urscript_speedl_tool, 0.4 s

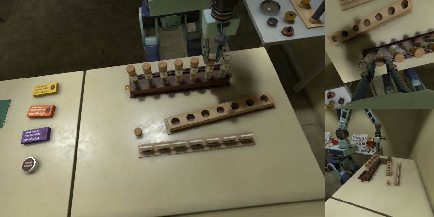R 142 554 478, 0 100 -1, -100 0 -10, 31. Base. Camera 728, -7 90 44, 100 8 0

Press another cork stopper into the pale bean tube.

speedl(in_tool([-0.001, 0.000, -0.057, 0.00, 0.00, 0.00]), a=5)
rq_move(255)
set_base([0.000, 0.000, 0.000])
